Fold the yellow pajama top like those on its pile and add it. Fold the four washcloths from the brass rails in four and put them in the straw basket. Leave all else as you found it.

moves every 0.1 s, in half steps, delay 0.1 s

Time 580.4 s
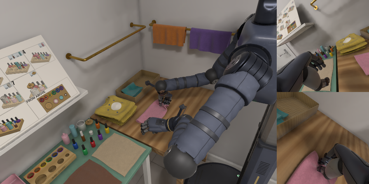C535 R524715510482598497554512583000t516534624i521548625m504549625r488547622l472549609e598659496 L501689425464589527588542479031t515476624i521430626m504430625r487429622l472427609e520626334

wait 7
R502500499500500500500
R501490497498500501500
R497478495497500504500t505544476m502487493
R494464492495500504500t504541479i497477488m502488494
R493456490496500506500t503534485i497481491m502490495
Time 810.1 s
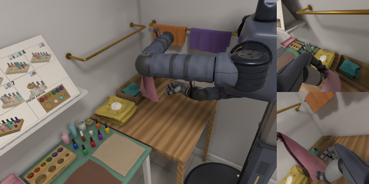C535 R531677493409537519521500598040t515519625i521574625m504575625r487575622l473577609e649662468 L502638504496590543596491527000t515461624i523449626m506450626r487453622l473452609e502590415

hold
hold
hold
hold
hold
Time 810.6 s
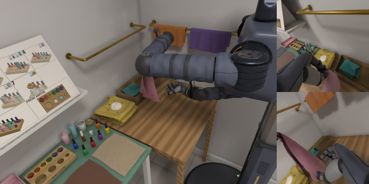C535 R531677493409537519521500598040t515519625i521574625m504575625r487575622l473577609e649662468 L502638504496590543596491527000t515461624i523449626m506450626r487453622l473452609e502590415

hold
hold
hold
hold
hold
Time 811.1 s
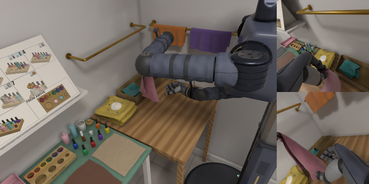C535 R531677493409537519521500598040t515519624i521574625m504575625r487575622l473577609e649662468 L502638504496590543596491527000t515461624i523449626m506450626r487453622l473452609e502590415

hold
hold
hold
hold
hold
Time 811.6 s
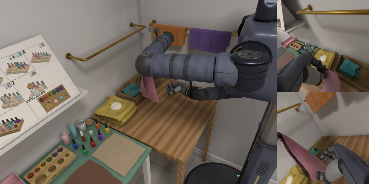C535 R531677493409537519521500598040t515519624i521574625m504575625r487575622l473577609e649662468 L502638504496590543596491527000t515461624i523449626m506450626r487453622l473452609e502590415

hold
hold
hold
hold
hold
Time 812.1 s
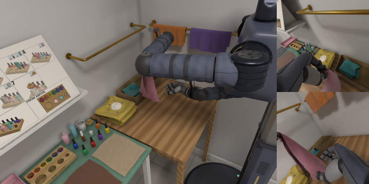C535 R531677493409537519521500598040t515519624i521574625m504575625r487575622l473577609e649662468 L502638504496590543596491527000t515461624i523449626m506450626r487453622l473452609e502590415

hold
L498500496500504500500
L496498491501510502500
L492498484501516502500
R497500499500498500500 L491498480499522503500
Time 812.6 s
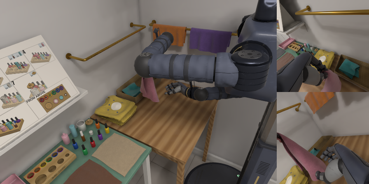C535 R531677494409537519521500598040t515519625i521574625m504575625r487575622l473577609e649662468 L501638503498590543597492522000t515461624i523449626m506450626r487453622l473452609e502589413

L489498477500526504500
L489498477500528504500
R498500501500498500500 L488498475500528504500
L488496475500528504500
R498498501500498500500 L488498475500530504500
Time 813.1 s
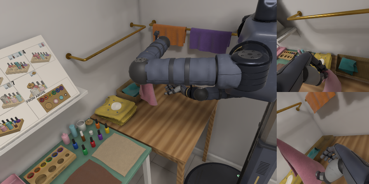C535 R531677493409537518519500598040t515519625i521574625m504575625r487575622l473577609e649662469 L499637498504591542600496501000t515461624i523449626m506450626r487453622l473452609e497589401

L491498476500530504500
R500500500500498500500 L491498476499530503500
R500500500 L491498476499530503500e493486452
R498500501500498500500 L492498475500530504500
R497500499 L493496477500530504500
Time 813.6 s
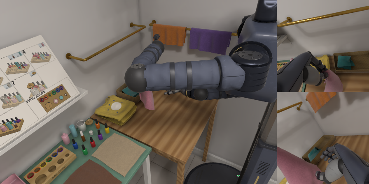C535 R530677494409537516518500598040t515519624i521574625m504575625r487575622l473577609e649663469 L496637491512591539596499473000t515461624i523448626m506450625r487453622l473452609e494587387

L493496477500528504500
R499500498500498500500 L493498477500528504500
R497500499 L493500477500530504500
R498500501501498502500 L494500478500530504500
R497500499 L494500478499530503500
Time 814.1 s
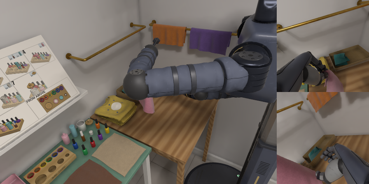C535 R530677493408537515516500599040t515519624i521574625m504575625r487575622l473577609e649663470 L495636485518592535586503449000t516461624i523448626m506451625r487453622l473452609e494586375

R499500498500498500500 L496498478499530503500e502482463
L496498478501530502500
R498500501500496500500 L496500478501530502500
R497500499500496500500 L495502476500530500500
R497500499498496501500 L495500476500530500500
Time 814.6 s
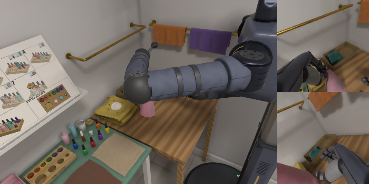C535 R529677493408537513514500599040t515519624i521574625m504575625r487575622l473577609e649662471 L494637478524592529568505427000t516461624i523448626m506451625r487453622l473452609e495583366

R496500497498496501500 L495500476500530500500
R496500497501494502500 L497498475500528500500
R496500495501494502500 L500498476500530500500
R496500495500496500500 L500500476500530500500
R496500495500496500500 L499500474500530500500
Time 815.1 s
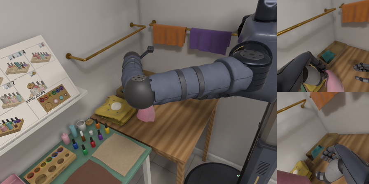C535 R528677492407536509510500600040t515519625i521574625m504575625r487575622l473577609e649662473 L493636472531592522546505412000t516461624i523448626m506451625r487453622l473452609e496582360

R493500495500496500500 L499500474500530500500
R493500495500496500500 L501500475500532500500e502512495
R495500494500496500500 L502500477500530500500
R498500496500496500500 L502498486500518500500
hold
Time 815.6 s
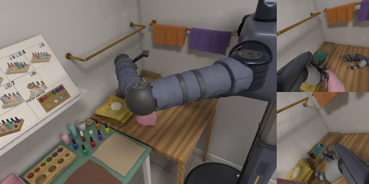C535 R527677490407536505506501600040t515519625i521574625m504575625r487575622l473577609e649662473 L493636464536592512519505402000t516461624i523448626m506452625r487453622l473452609e497586357

hold
hold
hold
R496500497501498502500 L502500490500514500500
R495500494499496503500 L504500480500526500500
